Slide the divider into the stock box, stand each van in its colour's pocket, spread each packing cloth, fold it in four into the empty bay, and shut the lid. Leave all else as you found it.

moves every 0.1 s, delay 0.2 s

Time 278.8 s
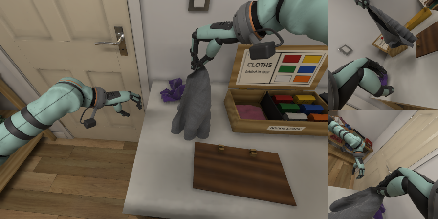C547 R517550331480597516425474561000t513535605i519540605m504537605e606540282 L470599341529594518420534450035t512485604i518437606m503437606e386584275 E505538

hold
hold
hold
hold
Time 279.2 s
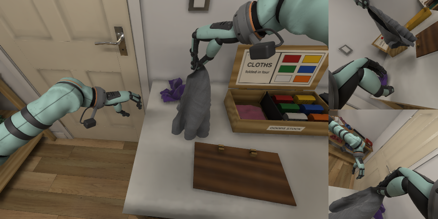C547 R517550331480597516425474561000t513535605i519540605m504537605e606540282 L470599341529594518420534450035t512485604i518437606m503437606e386584275 E505538

hold
hold
hold
hold
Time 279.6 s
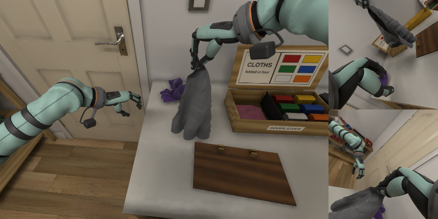C547 R517550331480597516425474561000t513535605i519540605m504537605e606540282 L470599341529594518420534450035t512485604i518437606m503437606e386584275 E505538

hold
L502498499498500499500t500498500i500503499m500502499
L504498499495500497500t501496499
L506498499491500495500t501489499i500507499m500504499
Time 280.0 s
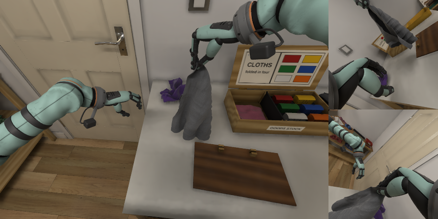C547 R517550331480597516425474561000t513535605i519540605m504537605e606540282 L470599341530594516420534450035t512484604i518437605m503437605e386584275 E505538

L508498498488500494500t500497500i500501500m500501500
L509498498486499493500t501491499i500505500m500503500
L509498499486499492500t500504501i500498501m500499501
L509499499486500493500
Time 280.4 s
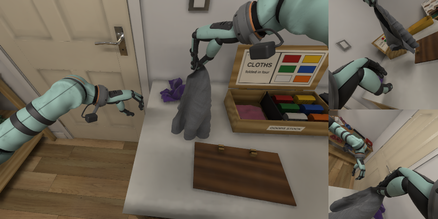C547 R517550331480597516425474561000t513535605i519540605m504537605e606540282 L474599340538592500424532444024t513478604i518442605m503440605e388584278 E505538

L509499498485500493500
L509499498485499492500
L509499499486499492500
L510499499486499493500
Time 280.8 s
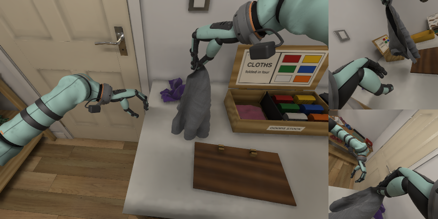C547 R517550331480597516425474561000t513535605i519540605m504537605e606540282 L478599339549585480428527436029t513481605i518440606m503439606e391585281 E505538

L510499498485499493500
L509499498485499492500
L509500498486499492500
L509500498486499493500
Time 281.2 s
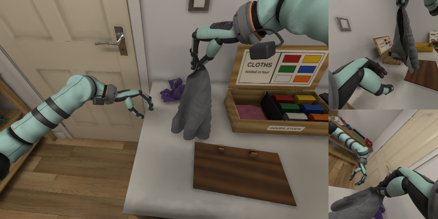C547 R517550331480597516425474561000t513535605i519540605m504537605e606540282 L482599338557574464431521431029t513481605i518440606m503439606e394586283 E505538

L509500498486499493500
L510500498486500493500
L510500497485500492500
L511501496485499492500
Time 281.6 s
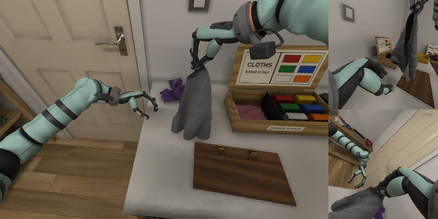C547 R517550331480597516425474561000t513535605i519540605m504537605e606540282 L486599338566557450433512426029t513481605i518440606m503439606e398589284 E505538

L512502495486499493500
L515503491488499494500
L517504489491499495500
L516504488495500497500
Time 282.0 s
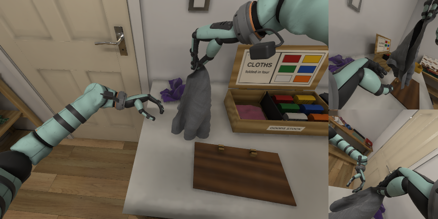C547 R517550331480597516425474561000t513535605i519540605m504537605e606540282 L492600336571537440435503424029t513481605i518440606m503439606e402593285 E505538

L513503489
L509502491
L505501494
hold
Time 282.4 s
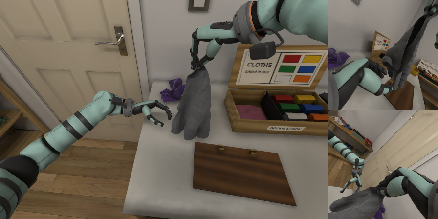C547 R517550331480597516425474561000t513535605i519540605m504537605e606540282 L498602331573530438435501424029t513481605i518440606m503439606e405596284 E505538

hold
hold
hold
hold
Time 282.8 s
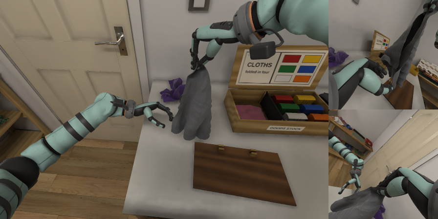C547 R517550331480597516425474561000t513535605i519540605m504537605e606540282 L499602330573530438435501424029t513481605i518440606m503439606e405597283 E505538

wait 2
L503500496
L506501494
L508501493500499501500
L508502492
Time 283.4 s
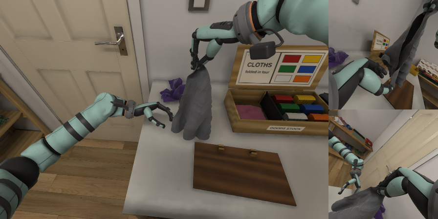C547 R517550331480597516425474561000t513535605i519540605m504537605e606540282 L500603330573530438435501424029t513481605i518440606m503439606e406598283 E505538

L507502492
L507501493
L505501495
L503500497
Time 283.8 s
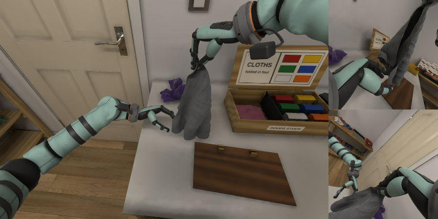C547 R517550331480597516425474561000t513535605i519540605m504537605e606540282 L503604327573531439436500423029t513481605i518440606m503439606e406599283 E505538

L501499498
hold
hold
Lt500496500i500504500m500504500
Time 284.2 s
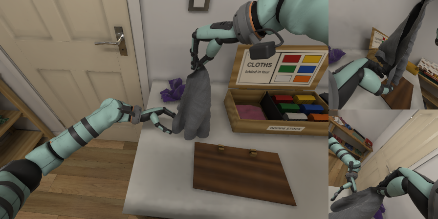C547 R517550331480597516425474561000t513535605i519540605m504537605e606540282 L504605326573531439436500423029t513481605i518440606m503439606e407599282 E505538

Lt500494500i500506500m500506500
Li500506500
Lt500495500i500506500m500506500
Lt500496500i500506500m500506500
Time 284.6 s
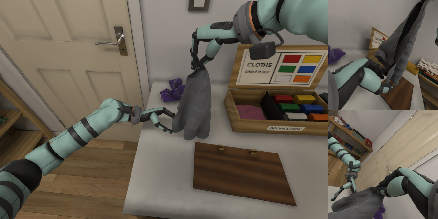C547 R517550331480597516425474561000t513535605i519540605m504537605e606540282 L504605326573531439436500423021t513478605i518444606m503443606e406599282 E505538

Lt500496500i500506500m500506500
Lt500495500i500507500m500506500
Lt500495500i500507500m500506500
Lt499495500i500507500m500506500
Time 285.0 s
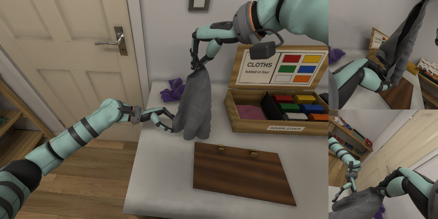C547 R517550331480597516425474561000t513535605i519540605m504537605e606540282 L504604326573531439436500423010t513473605i518451606m503450606e406599282 E505538

Lt499495500i500506499m500506500
Lt500495500i500507498m500506499
Lt500494499m500506499
Lt500492499
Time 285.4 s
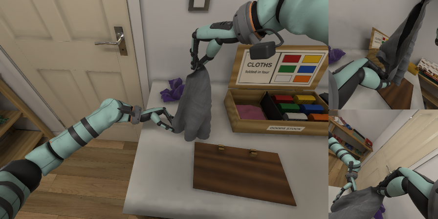C547 R517550331480597516425474561000t513535605i519540605m504537605e606540282 L504604326573531439436500423000t512469605i518457606m503457606e406599282 E505538

Lt500493499i499503499m500501499
Lt502485495i498509496m501504498
Lt503475489i497516492m501508495
Lt504469484i497521489m501511494
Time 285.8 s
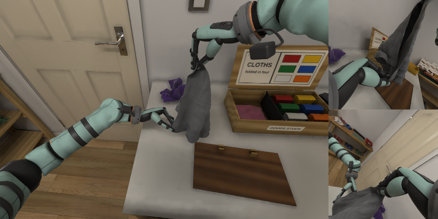C547 R517550331480597516425474561000t513535605i519540605m504537605e606540282 L504604326573531439436500423000t512467606i518458606m503460606e406599282 E505538

hold
hold
Lm501508495
Lt504472485
hold
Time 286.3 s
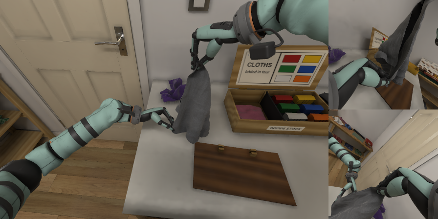C547 R517550331480597516425474561000t513535605i519540605m504537605e606540282 L504604326573531439436500423000t512465605i518458606m504462605e406599282 E505538

hold
Lt505473486
hold
hold
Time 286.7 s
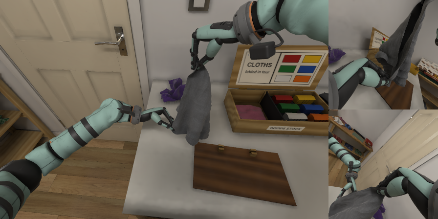C547 R517550331480597516425474561000t513535605i519540605m504537605e606540282 L504604326573531439436500423000t511463604i518458606m502462605e406599282 E505538

hold
hold
hold
hold
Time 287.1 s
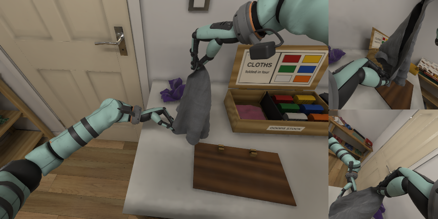C547 R517550331480597516425474561000t513535605i519540605m504537605e606540282 L504604326573531439436500423000t511463604i518458606m502462605e406599282 E505538

hold
hold
hold
R502499498499501501500 L498497498501499501500
R504499497498502503500 L495495498501498503500
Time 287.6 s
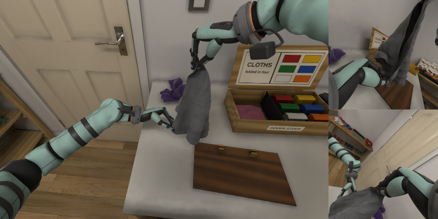C547 R517550331480597516425474561000t513535605i519540605m504537605e606540282 L504604326573531439436500423000t511463604i518458606m502462605e406599282 E505538

R505499496498504503500 L493495497502497505500
R505500496497505504500 L492494497503497506500
R506501496497505504500 L491493497503497506500
R507501496496505505500 L491492497503497507500
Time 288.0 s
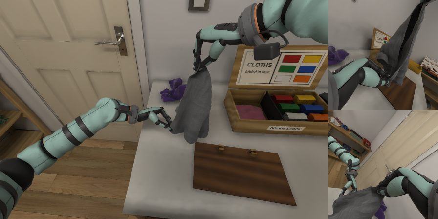C547 R519550330476596514430473566000t513536605i519540605m504537605e608541280 L502603326573537443439498421000t511463604i518458606m502462605e402595282 E505538

R508501495495506506500 L490491497503496508500
R508502494496506506500 L489491497503496508500
R508503494495507506500 L489490496503496509500
R508503494495507506500 L489489496504496510500
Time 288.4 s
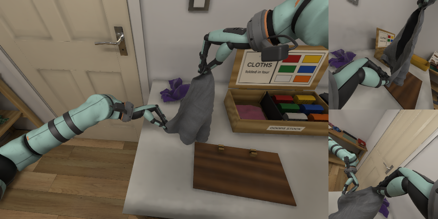C547 R521551328470595510437472572000t513536605i519540605m504537605e611542277 L498601325572547448444495417000t511463604i518458606m502462605e396590282 E505538

R508504494495507506500 L489488496505495510500
R509504494494508507500 L489487496504495510500
R508505493494508508500 L489486496504495510500
R507506493494508507500 L489487496505495511500
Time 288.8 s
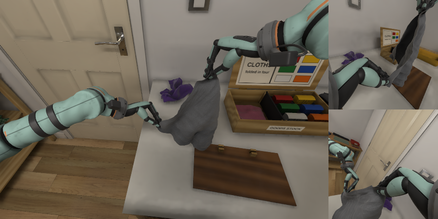C547 R525554326460592506450473582000t513536605i519540605m504537605e617543271 L492596324566562458452492413000t512463604i518458606m502462605e389576283 E505538

R507507493494508507500 L489486496505495511500
R507507493494508508500 L490485496504494511500
R507507493493508508500i496481490 L491485495504494511500
R506507493493509507500 L491484495505495511500
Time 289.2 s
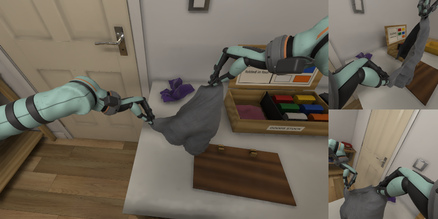C547 R528557323452588504462475589000t513536605i519540605m504537605e620544267 L487592323559573467460491409000t512463604i519458606m502462605e386568283 E505538

R505508493494509507500 L491484496505495512500
R505508493494508507500 L492485496504494511500
R504508493494508508500 L493485496504495511500
R504508493495508507500 L493484496504495511500
